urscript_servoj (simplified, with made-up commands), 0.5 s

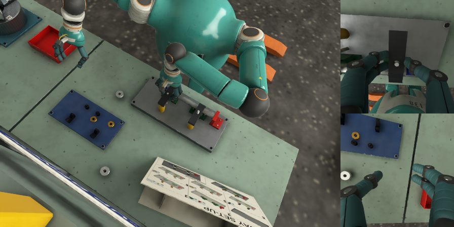R joints 105 117 -60 132 98 -87 131, 399 -397 1038, 33 -17 -93, 1 -98 18, 55, tips 0 -37 145, 12 36 147, -12 35 147. L joints 120 41 -70 124 -82 92 10, 342 -3 959, 10 0 -99, -17 -99 -2, 23, tips 0 19 144, 12 -21 146, -12 -21 146. Torso joints 408. Camera 803 106 1766, -43 -7 -90, -36 93 9
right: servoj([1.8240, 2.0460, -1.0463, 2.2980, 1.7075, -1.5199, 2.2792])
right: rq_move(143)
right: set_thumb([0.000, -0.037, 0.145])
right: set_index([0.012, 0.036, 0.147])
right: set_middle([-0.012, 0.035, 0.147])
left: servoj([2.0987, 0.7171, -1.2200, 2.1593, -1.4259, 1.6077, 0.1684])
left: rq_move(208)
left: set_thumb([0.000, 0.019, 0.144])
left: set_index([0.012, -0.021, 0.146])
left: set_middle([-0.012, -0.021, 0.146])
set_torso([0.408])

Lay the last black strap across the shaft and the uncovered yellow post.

right: rq_move(142)
right: set_middle([-0.012, 0.036, 0.146])
left: servoj([2.0818, 0.7108, -1.2358, 2.1699, -1.4531, 1.5973, 0.1786])
left: rq_move(238)
left: set_thumb([0.000, -0.011, 0.128])
left: set_index([0.012, 0.006, 0.135])
left: set_middle([-0.012, 0.005, 0.135])
